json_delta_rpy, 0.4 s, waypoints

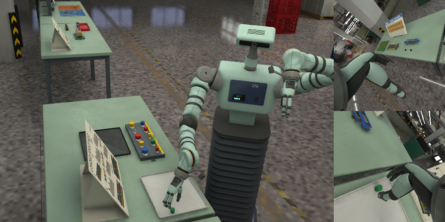R 680 -265 57, -1 -1 -100, 86 -51 0, 45, tips 13 11 105, 18 68 105, 3 68 105. L 524 122 484, 0 0 -100, -100 0 0, 81, tips 13 10 103, 18 -89 104, 3 -90 105. Base. Camera 1806 -102 1056, -88 -16 -44, -20 98 4

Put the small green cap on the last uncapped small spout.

{"right": {"position": {"x": 0.9, "y": 1.1, "z": -10.9}, "rotation": {"roll": 0.4, "pitch": -0.5, "yaw": 0.0}, "thumb": {"thumb_x": 0.1, "thumb_y": 0.0, "thumb_z": 0.0}, "index": {"index_x": 0.0, "index_y": -0.1, "index_z": 0.0}, "middle": {"middle_x": 0.0, "middle_y": 0.1, "middle_z": -0.1}}, "left": {"position": {"x": -1.3, "y": -0.9, "z": 0.6}, "rotation": {"roll": 0.1, "pitch": -0.1, "yaw": 0.0}}, "base": {"forward": 0.1, "left": 0.1, "turn_left": 0.0}}
